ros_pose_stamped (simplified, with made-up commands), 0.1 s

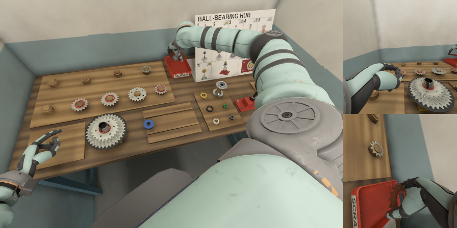R 596 -467 92, -1 -38 -92, 99 10 -5, 77, tips 13 9 106, 19 97 100, 3 100 105. L 389 110 137, 16 -69 -71, -98 -5 -18, 0, tips 28 -65 80, 24 -92 102, 4 -34 54. Base. Camera 94 -43 577, 41 -34 -84, -58 -81 5
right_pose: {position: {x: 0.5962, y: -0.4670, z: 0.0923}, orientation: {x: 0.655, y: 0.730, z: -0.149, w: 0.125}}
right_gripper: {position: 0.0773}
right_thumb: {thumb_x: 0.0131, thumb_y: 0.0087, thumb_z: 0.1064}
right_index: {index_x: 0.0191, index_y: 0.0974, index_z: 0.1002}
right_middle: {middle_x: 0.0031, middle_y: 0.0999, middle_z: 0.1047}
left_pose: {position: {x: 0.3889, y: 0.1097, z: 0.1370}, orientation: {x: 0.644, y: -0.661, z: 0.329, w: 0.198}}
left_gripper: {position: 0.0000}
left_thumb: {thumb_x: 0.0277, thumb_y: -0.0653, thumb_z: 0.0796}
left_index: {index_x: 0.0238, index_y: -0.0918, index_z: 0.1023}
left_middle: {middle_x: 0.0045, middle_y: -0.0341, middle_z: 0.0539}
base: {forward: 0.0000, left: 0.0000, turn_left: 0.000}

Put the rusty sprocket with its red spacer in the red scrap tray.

right_pose: {position: {x: 0.5943, y: -0.4674, z: 0.0849}, orientation: {x: 0.660, y: 0.729, z: -0.138, w: 0.114}}
right_gripper: {position: 0.0628}
right_thumb: {thumb_x: 0.0132, thumb_y: 0.0159, thumb_z: 0.1059}
right_index: {index_x: 0.0180, index_y: 0.0947, index_z: 0.1013}
right_middle: {middle_x: 0.0033, middle_y: 0.0963, middle_z: 0.1059}
left_pose: {position: {x: 0.3887, y: 0.1098, z: 0.1371}, orientation: {x: 0.644, y: -0.661, z: 0.329, w: 0.198}}
left_thumb: {thumb_x: 0.0275, thumb_y: -0.0656, thumb_z: 0.0798}
left_index: {index_x: 0.0242, index_y: -0.0913, index_z: 0.1025}
left_middle: {middle_x: 0.0044, middle_y: -0.0341, middle_z: 0.0538}
base: {forward: -0.0001, left: 0.0000, turn_left: 0.000}
